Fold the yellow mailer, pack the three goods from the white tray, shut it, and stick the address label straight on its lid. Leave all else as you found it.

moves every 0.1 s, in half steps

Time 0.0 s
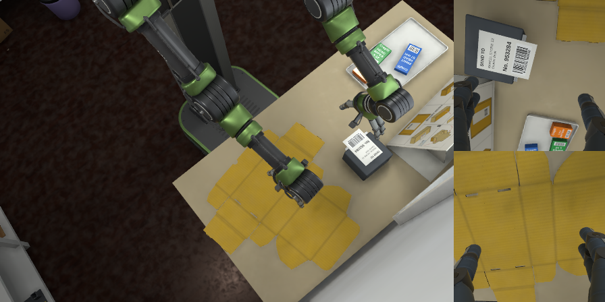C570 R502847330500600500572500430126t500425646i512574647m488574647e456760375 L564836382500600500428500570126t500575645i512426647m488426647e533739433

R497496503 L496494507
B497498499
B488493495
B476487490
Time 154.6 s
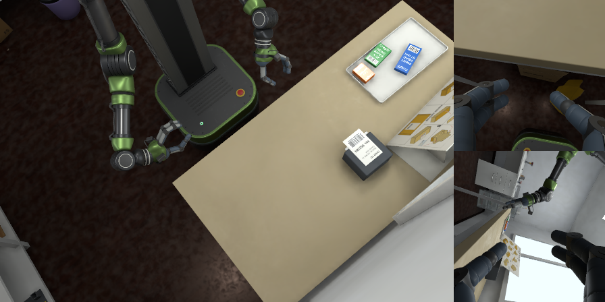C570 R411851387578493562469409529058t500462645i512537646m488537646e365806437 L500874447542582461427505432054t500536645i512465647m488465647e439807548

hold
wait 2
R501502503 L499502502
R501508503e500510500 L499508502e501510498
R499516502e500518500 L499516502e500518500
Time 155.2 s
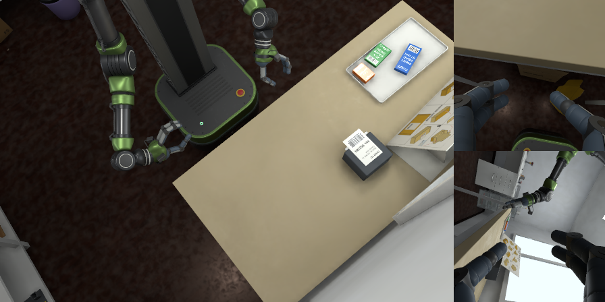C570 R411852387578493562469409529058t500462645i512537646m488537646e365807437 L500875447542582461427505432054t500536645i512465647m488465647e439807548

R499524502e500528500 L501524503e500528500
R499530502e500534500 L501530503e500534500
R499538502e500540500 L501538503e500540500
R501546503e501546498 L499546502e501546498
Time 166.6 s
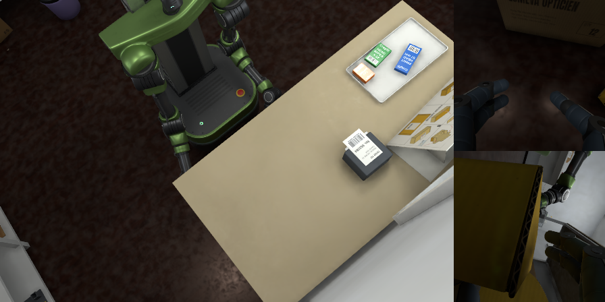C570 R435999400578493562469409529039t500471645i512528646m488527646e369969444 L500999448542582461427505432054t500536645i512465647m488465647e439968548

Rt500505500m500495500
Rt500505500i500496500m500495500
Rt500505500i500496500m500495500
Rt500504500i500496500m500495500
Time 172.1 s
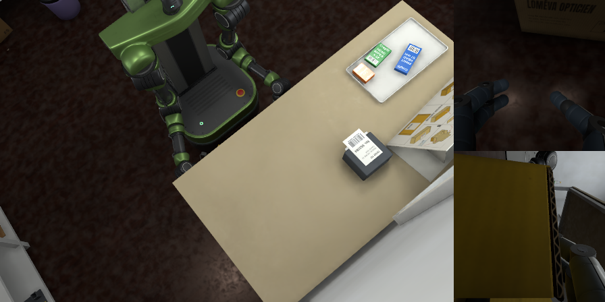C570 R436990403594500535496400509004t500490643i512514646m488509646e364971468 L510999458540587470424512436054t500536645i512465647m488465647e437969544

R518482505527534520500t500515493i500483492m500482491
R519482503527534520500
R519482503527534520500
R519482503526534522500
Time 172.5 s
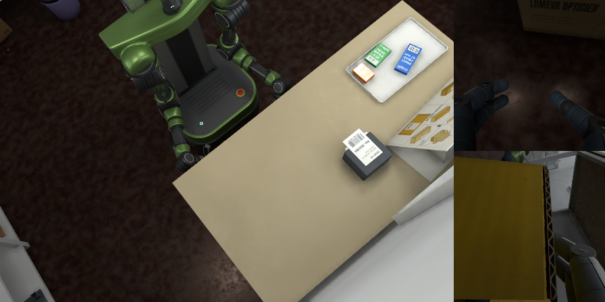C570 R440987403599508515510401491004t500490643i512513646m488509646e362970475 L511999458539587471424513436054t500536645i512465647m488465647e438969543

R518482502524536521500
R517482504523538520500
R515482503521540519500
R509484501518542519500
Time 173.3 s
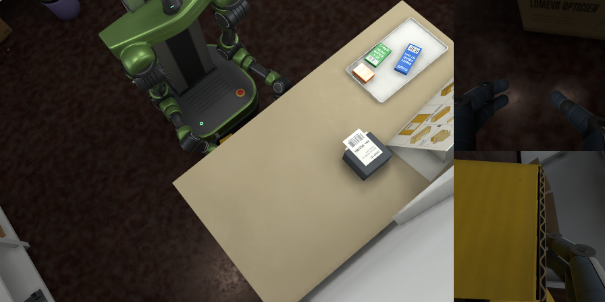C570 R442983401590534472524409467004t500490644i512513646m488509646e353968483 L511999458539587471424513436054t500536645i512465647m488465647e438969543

R466490468483534532500
R460490462480530534500
R456494461477524535500
R451496462474518536500
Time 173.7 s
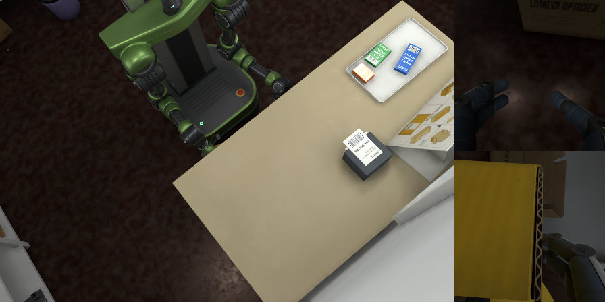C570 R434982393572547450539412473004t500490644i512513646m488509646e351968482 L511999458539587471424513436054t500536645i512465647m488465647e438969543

R448498466473514537500
R447502475474506540500
R447504482477500542500
R449506490479494543500
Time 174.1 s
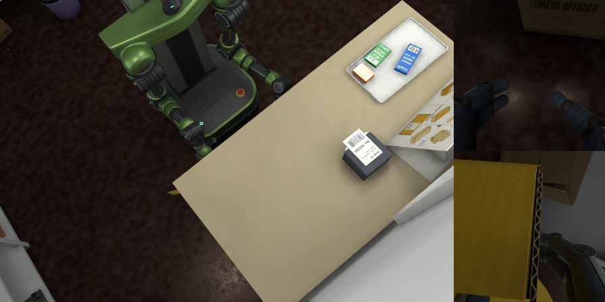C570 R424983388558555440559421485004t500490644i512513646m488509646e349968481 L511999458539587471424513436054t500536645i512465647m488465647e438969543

R450506496482490546500
R453506498482490546500
R455506499482490546500
R456506502482490546500
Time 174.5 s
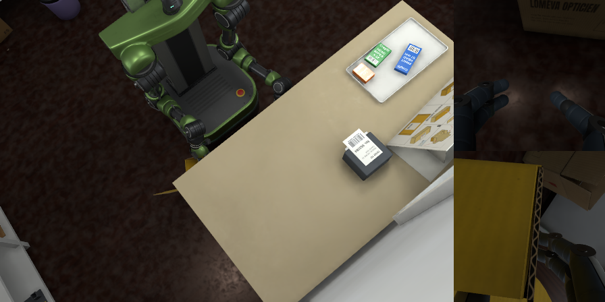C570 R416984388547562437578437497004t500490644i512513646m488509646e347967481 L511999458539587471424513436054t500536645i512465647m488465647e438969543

R457506503482490546500
R460506502482490546500
R462506503482490546500
R462506506482492546500
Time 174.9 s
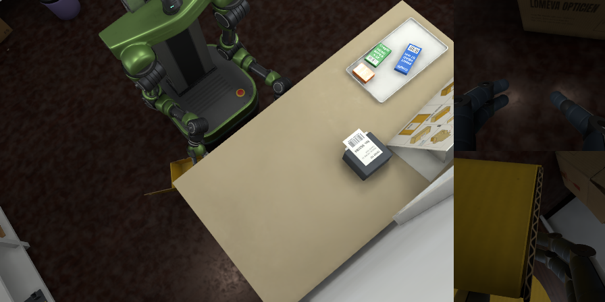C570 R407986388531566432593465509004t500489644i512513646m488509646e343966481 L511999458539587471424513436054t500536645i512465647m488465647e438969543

R462506506480492544500
R464506507480492544500
R467506507482492541500
R478504505488496528500
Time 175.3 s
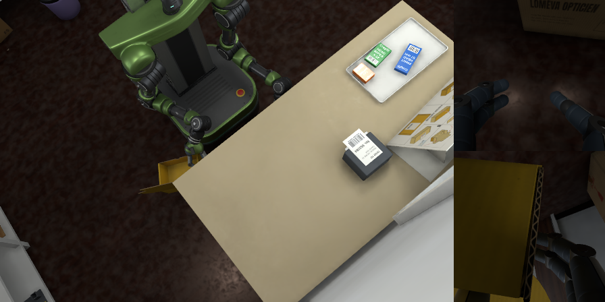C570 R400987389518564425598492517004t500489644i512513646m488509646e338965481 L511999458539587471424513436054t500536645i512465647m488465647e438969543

R489500502493498514500
hold
hold
R500500500
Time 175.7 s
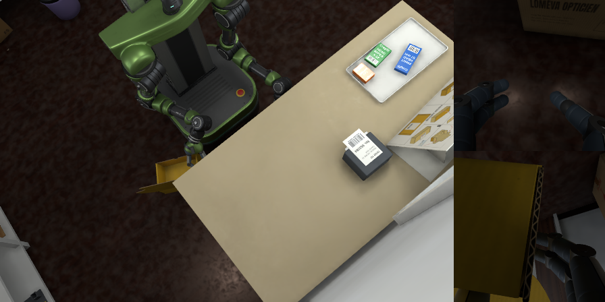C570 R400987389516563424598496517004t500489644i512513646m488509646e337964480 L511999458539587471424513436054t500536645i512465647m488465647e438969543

hold
hold
Rt500515493m500482490
R500500500
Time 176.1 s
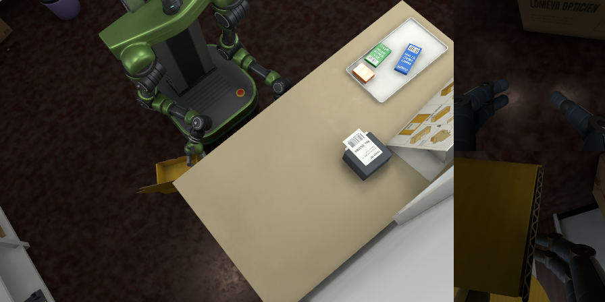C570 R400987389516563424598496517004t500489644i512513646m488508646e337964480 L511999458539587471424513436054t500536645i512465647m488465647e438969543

hold
hold
Rt500517493m500484492
hold
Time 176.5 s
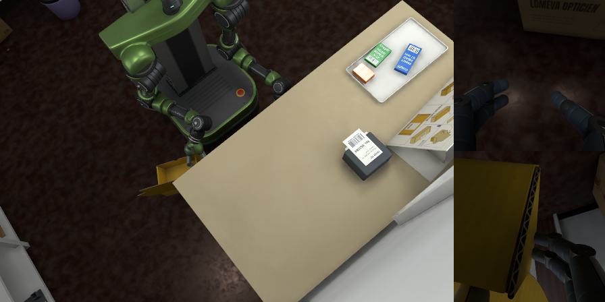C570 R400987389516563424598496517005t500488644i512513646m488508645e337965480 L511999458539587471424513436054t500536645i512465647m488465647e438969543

hold
R498498499 L499498502
R498492499 L499494502
R500486500e501488498 L500486500e499488502
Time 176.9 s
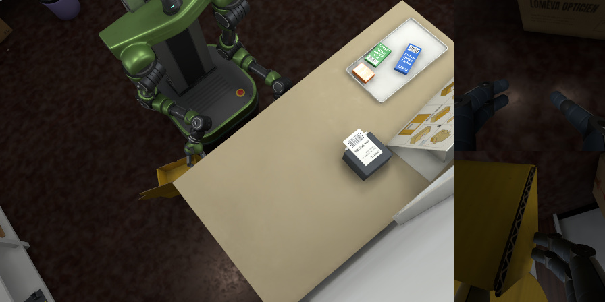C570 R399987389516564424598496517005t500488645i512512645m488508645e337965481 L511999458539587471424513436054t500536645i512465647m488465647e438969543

R500478500e501478498 L502478501e500476500
R500470500e501468498 L500470500e500466500
R499464502e500462500 L500464500e500462500
R499456502e501456498 L500456500e500456500
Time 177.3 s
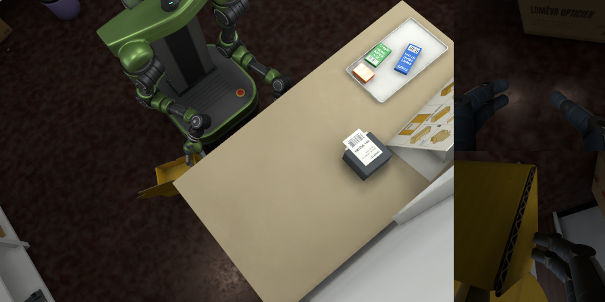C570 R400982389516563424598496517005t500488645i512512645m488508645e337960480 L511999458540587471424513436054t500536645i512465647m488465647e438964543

R499448502e501452498 L500450500e500452500
R500442500e502452497 L500442500e499450502
R500438500e504452498 L500440500e499450502
R500442500e502452497 L499442502e499450502
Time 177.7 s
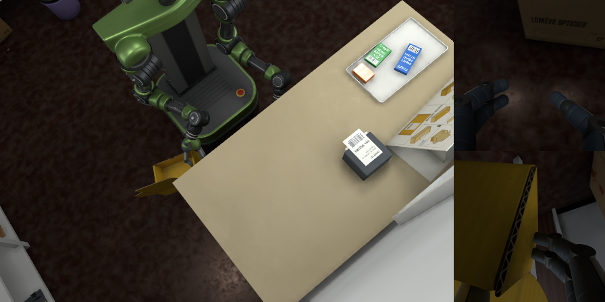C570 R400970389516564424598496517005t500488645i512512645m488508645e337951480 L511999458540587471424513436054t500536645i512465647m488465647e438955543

R500448500e501452498 L499448502e499450502
R500452500e501452498 L500450500e500450500
R499452502e500452500 L500452500e500450500
R499450502t500518491i500485493e500452500 L500450500e500452500
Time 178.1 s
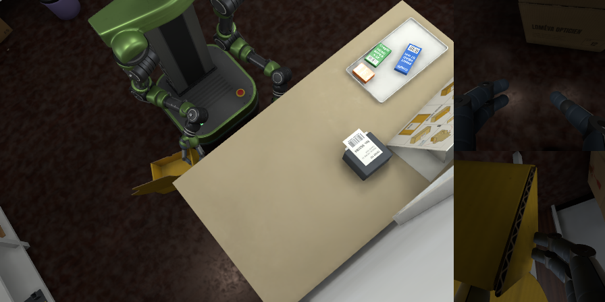C570 R400962389516564424598496517005t500488645i512512645m488508645e337942480 L511996458540587471424513436054t500536645i512465647m488465647e438946543

R499452502e500452500 L500452500e499452502
R500450500e501452498 L500450500e500452500
R500452500e501452498 L500452500e500450500
R500448500e501452498 L500450500e499450502
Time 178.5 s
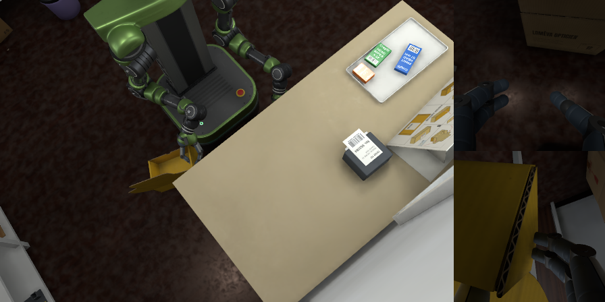C570 R400953389516564424598496517005t500488645i512512645m488508645e337933480 L511987458540587471424513436054t500536645i512465647m488465647e438937543

R499450502e501452498 L499452502e499450502
R499450502e501452498 L499452502e499452502
R499452502e500452500 L499452502e499452502
R500452500e501452498 L500452500e500452500
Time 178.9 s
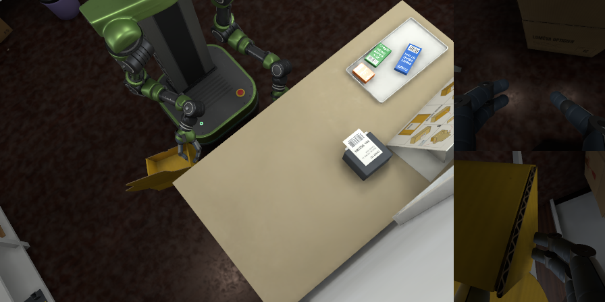C570 R400944389516564424598496517005t500488645i512512645m488508645e337924480 L511979458540587471424513436054t500536645i512465647m488465647e438928543

R500450500e501452498 L500450500e500452500
R500450500e501452498 L500450500e500452500
R499450502e501452498 L500450500e500452500
R499450502e501452498 L500450500e500452500
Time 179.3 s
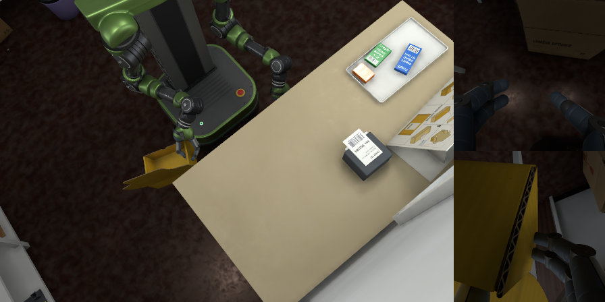C570 R400936389516564424598496517005t500488645i512512645m488508645e337916480 L511971458540587471424513436054t500536645i512465647m488465647e438920543

R499452502e501452498 L500452500e500452500
R500452500e501452498 L500452500e500452500
R500452500e501452498 L499454502e499452502
R500452500e501452498 L499454502e499452502
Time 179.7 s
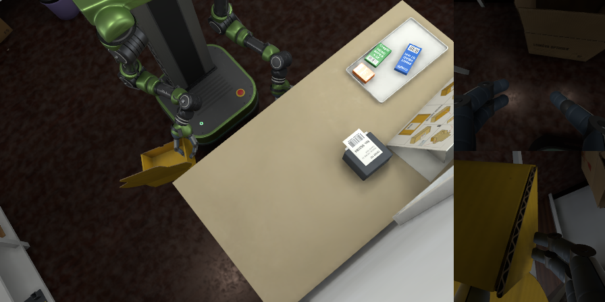C570 R400927389516564424598496517005t500488645i512512645m488508645e337907480 L511962458540587471424513436054t500536645i512465647m488465647e438911543

R499450502e501452498 L499450502e499452502
R499450502e500452500 L500450500e500452500
R499452502e500452500 L500452500e500452500
R499452502e501452498 L500452500e500452500
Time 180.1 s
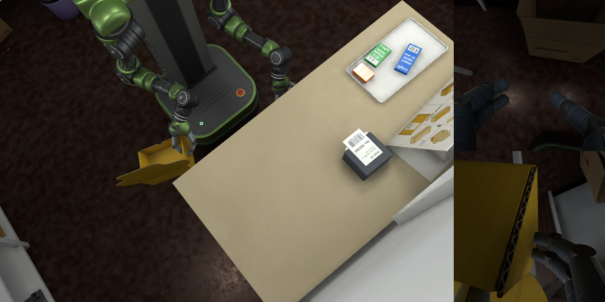C570 R400918389516564424598496517005t500488645i512512645m488508645e337898480 L511952458539587471424513436054t500536645i512465647m488465647e438902543

R500452500e501452498 L500450500e500452500
R500450500e501452498 L502450501e500452500
R500450500e501452498 L501452503e500452500
R499452502t500519491i500486494m500485493e500452500 L499452502e499452502
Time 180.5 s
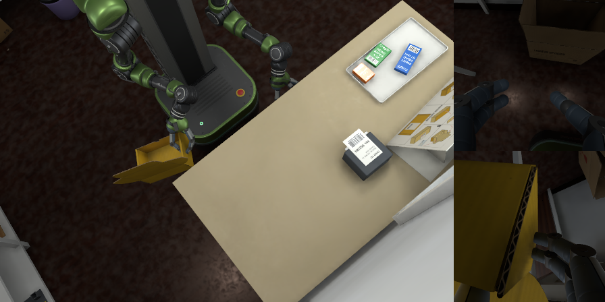C570 R400909389516564424598496517005t500488645i512512645m488508645e337889480 L511944458540587471424513436054t500536645i512465647m488465647e438893543

R499454502e500452500 L499454502e499452502
R499452502e500452500 L500452500e500452500
R499450502e501452498 L500452500e500452500
R499450502e501452498 L500450500e500452500
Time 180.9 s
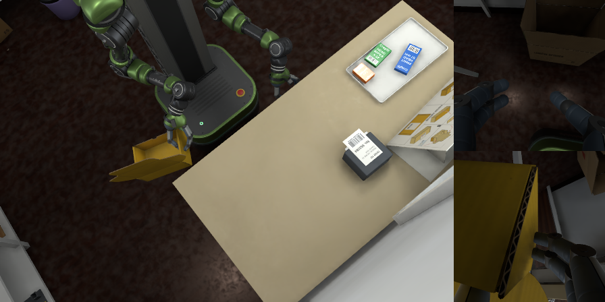C570 R400900389516564424598496517005t500488645i512512645m488508645e337880480 L511935458539587471424513436054t500536645i512465647m488465647e438885543

R500452500e501452498 L500452500e499452502
R500452500e501452498 L499452502e499452502
R500454500e501452498 L499454502e499452502
R499458502e500452500 L499460502e499452502
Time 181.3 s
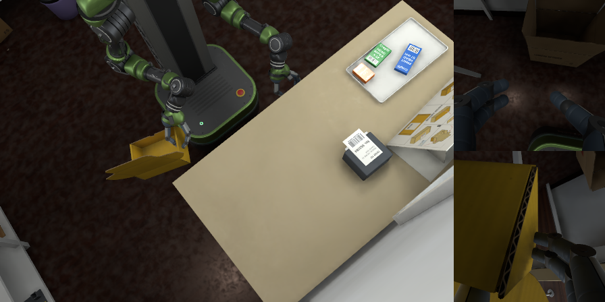C570 R400892389516564424598496517005t500488645i512512645m488508645e337872480 L511926458540587471424513436054t500536645i512465647m488465647e438876543

R499466502e497454501 L500466500e500454500
R499474502e500466500 L500474500e500466500
R499482502e500480500 L500482500e500478500
hold
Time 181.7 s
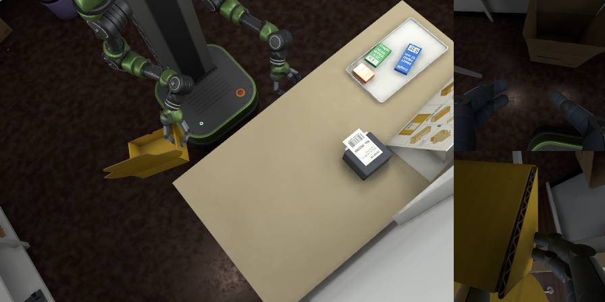C570 R400888389516564424598496517005t500488645i512512645m488508645e337865481 L511922458539587471424513436054t500536645i512465647m488465647e438869543

hold
hold
hold
R500494500 L499494502
R500486500e501488498 L499486502e500488500
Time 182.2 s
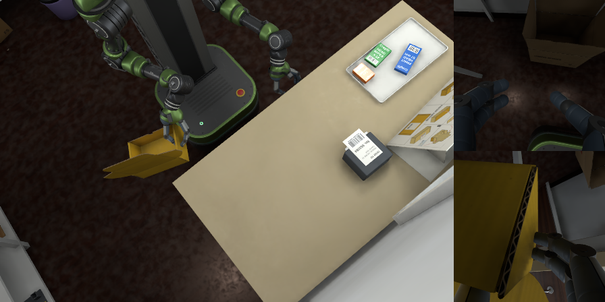C570 R400887389516564424598496517005t500488645i512512645m488508645e337865481 L511922458539587471424513436054t500536645i512465647m488465647e438869543

R499474502e501476498 L500476500e500476500
R499464502e500462500 L500464500e500462500
R499456502e501456498 L500456500e500456500
R499446502e501452498 L499446502e499452502
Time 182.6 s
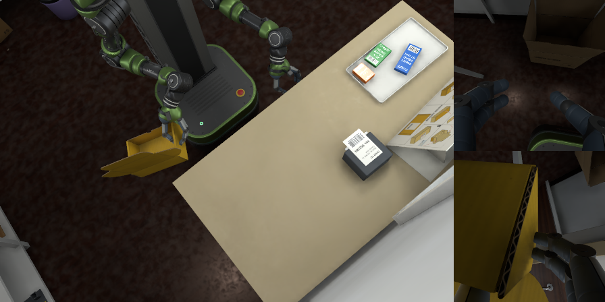C570 R400881389516563424598496517005t500488645i512512645m488508645e337859480 L511916458540587471424513436054t500536645i512465647m488465647e438863543

R499440502e504452498 L499440502e499450502
R500440500e504452498 L499440502e500450500
R500444500e501452498 L500444500e500450500
R499448502e501452498 L500448500e500450500
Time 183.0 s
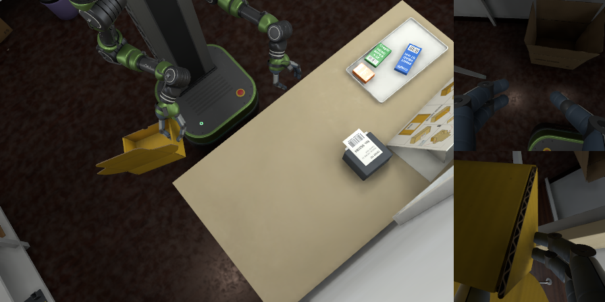C570 R400871389516564424598496517005t500488645i512512645m488508645e337850480 L511906458540587471424513436054t500536645i512465647m488465647e438854543

R499448502e501452498 L500450500e500452500
R499452502e501452498 L499452502e500452500
R499450502e501452498 L499450502e500452500
R499452502e501452498 L499452502e500452500
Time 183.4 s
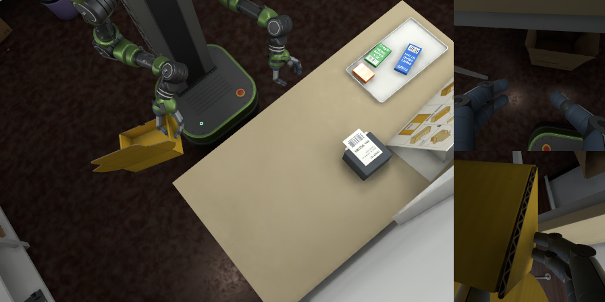C570 R400862389516564424598496517005t500488645i512512645m488508645e337842480 L511897458539587471424513436054t500536645i512465647m488465647e438846543

R499452502e501452498 L500452500e500452500
R500450500e501452498 L500452500e500452500
R500452500e501452498 L500452500e500450500
R499450502e501452498 L499450502e499450502
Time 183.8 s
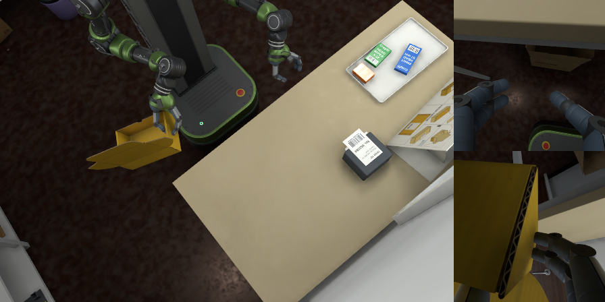C570 R400853389516564424598496517005t500488645i512512645m488508645e337833480 L511888458540587471424513436054t500536645i512465647m488465647e438837543

R499452502e500452500 L499452502e499452502
R499450502e501452498 L499450502e499452502
R499450502e501452498 L499450502e500452500
R499450502e501452498 L500450500e500452500
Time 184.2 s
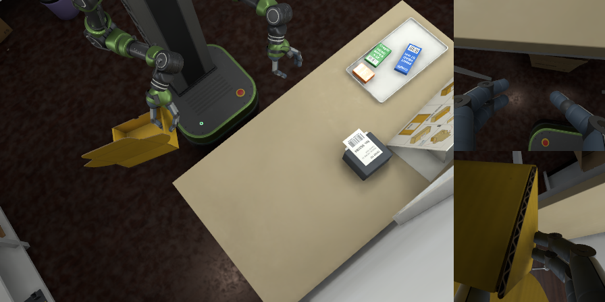C570 R400845389516564424598496517005t500488645i512512645m488508645e337824480 L511879458540587471424513436054t500536645i512465647m488465647e438828543

R499452502e501452498 L500452500e500452500
R499452502e501452498 L500452500e500452500
R499452502t500520490i500487495m500485493e501452498 L499454502e499452502
R499452502e501452498 L499454502e499452502
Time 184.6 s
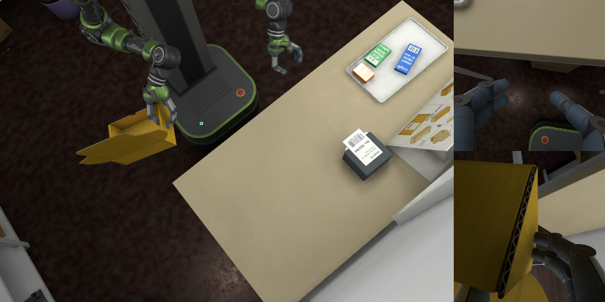C570 R400837389516564424598496517005t500488645i512512645m488508645e337815480 L511872458540587471424513436054t500536645i512465647m488465647e438819543

R499450502e501452498 L499452502e499452502
R500454500e501452498 L499454502e500452500
R500460500e500452500 L499460502e500452500
R499472502e500460500 L499472502e500460500
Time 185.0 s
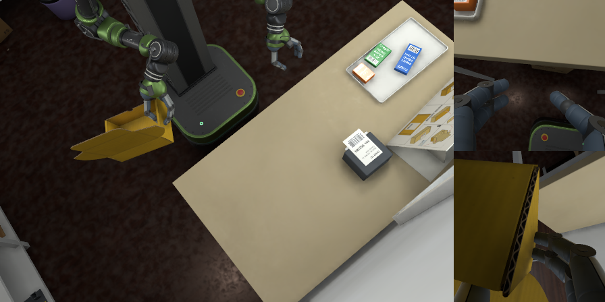C570 R400828389516564424598496517005t500489645i512513646m488508646e337806480 L511863458539587471424513436054t500536645i512465647m488465647e438811543

R499484502e500476500 L502484501e500476500
hold
L500496500
hold
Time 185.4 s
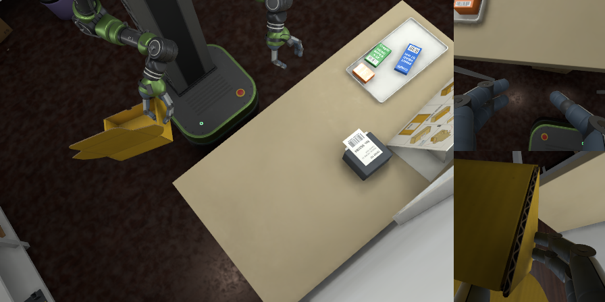C570 R400826389516563424598496517005t500489645i512513646m488508646e337803481 L511861458539587471424513436054t500536645i512465647m488465647e438808543

hold
hold
B501500500
B509500500
B522500500
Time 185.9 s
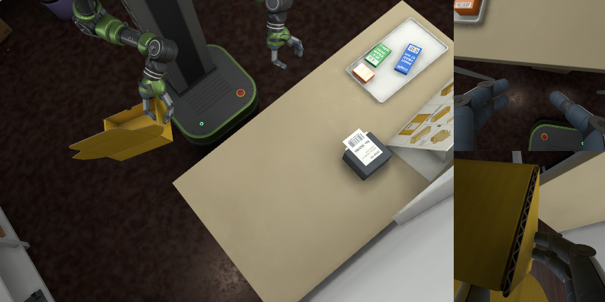C570 R400826388516563424598496517005t500489645i512513646m488508646e338803479 L511860458540587471424513436054t500536645i512465647m488465647e439808542

B536500499
B546500499
B550500499
B549500499
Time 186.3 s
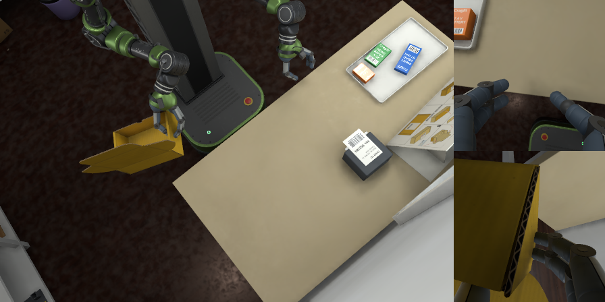C570 R412826373516564424598496517005t500489645i512513646m488508646e349804465 L523861442539587471424513436054t500536645i512465647m488465647e450808527

B543499499
B532499499
B517500500
hold
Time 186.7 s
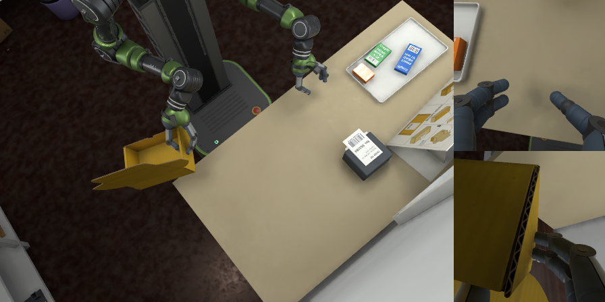C570 R421826360515564425599496517005t500489645i512513646m488508646e357803454 L532861429539587471424513436054t500536645i512465647m488465647e459808516

hold
hold
hold
hold
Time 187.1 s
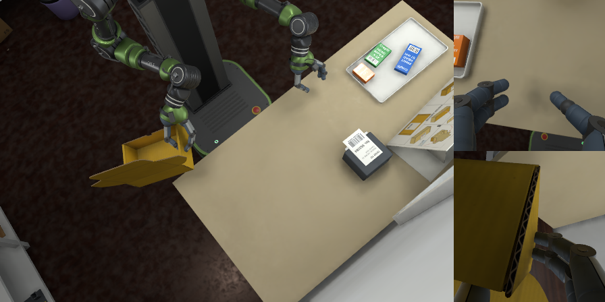C570 R419826363516563424598496517005t500489645i512513646m488508646e358803454 L531860431540587471424513436054t500536645i512465647m488465647e459808516

hold
hold
hold
hold
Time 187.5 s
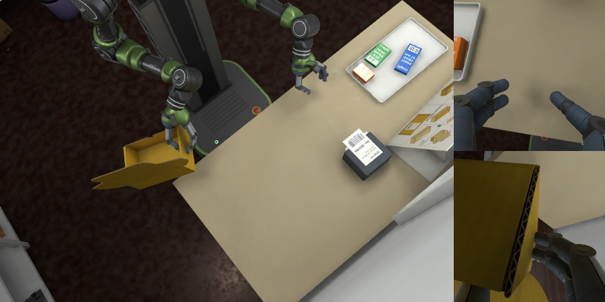C570 R420826361515564424599496517005t500489645i512513646m488508646e358803454 L532861430539587471424513436054t500536645i512465647m488465647e459808516

hold
hold
hold
R528510509499494504500
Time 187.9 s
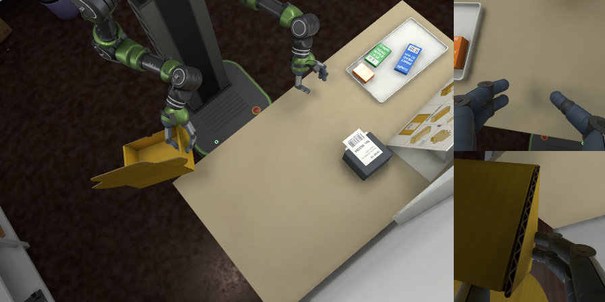C570 R420826362515563424599496517005t500489645i512513646m488508646e358803454 L532861431539587471424513436054t500536645i512465647m488465647e459808516

R556522517502488508500
R584532524502484511500
R598536526504482512500
R606538524503480514500
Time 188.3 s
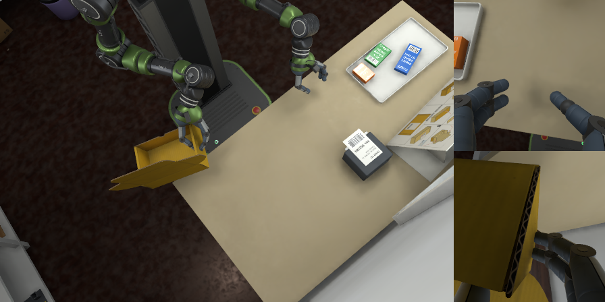C570 R433831365518565426597502525005t500489645i512513646m488508646e362806446 L532861431539587471424513436054t500536645i512465647m488465647e459808516

R608540525505480515500
R608540525503482517500
R607538527502482516500
R607538527502482516500
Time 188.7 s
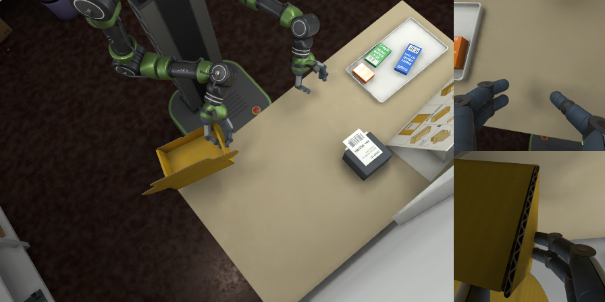C570 R453839370519568430593511536005t500489645i512513646m488508646e375809438 L532861431539587471424513436054t500536645i512465647m488465647e459808516

R606538529500480514500
R603540532498478513500
R599540539494476513500
R594540550489472510500
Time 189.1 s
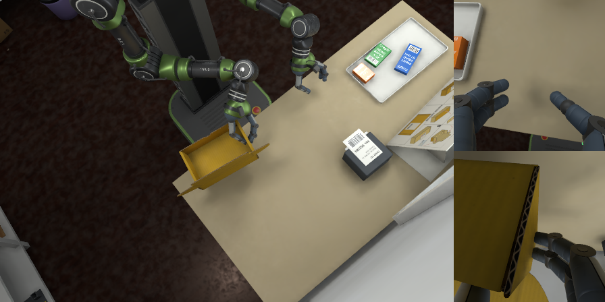C570 R470845374522570432587518546005t500489645i512513646m488508646e390810435 L532861431539587471424513436054t500536645i512465647m488465647e459808516

R587540557487468506500
R572536562484470502500
R554530557485474497500
R530518539489484498500
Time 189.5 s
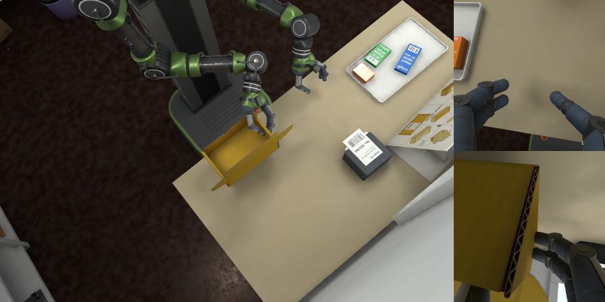C570 R487853385533563430576526560005t500489645i512513646m488508646e396809435 L532861431539587471424513436054t500536645i512465647m488465647e459808516

hold
hold
hold
R497498501
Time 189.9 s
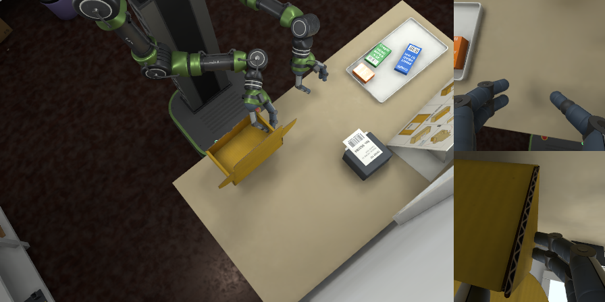C570 R489854387536562430574527562005t500489645i512513646m488508646e397809435 L532861431539587471424513436054t500536645i512465647m488465647e459808516

hold
hold
R496496502
hold
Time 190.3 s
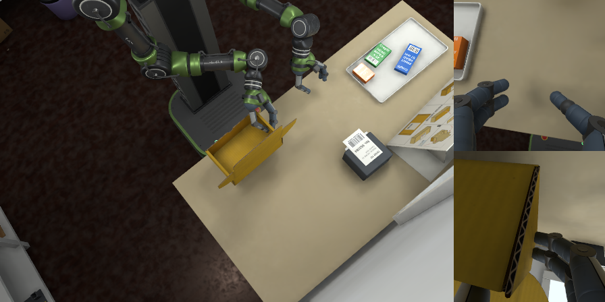C570 R488854388536562430574527562005t500489645i512513646m488508646e397809435 L532861431539587471424513436054t500536645i512465647m488465647e459808516

hold
hold
R497522501
R497544501
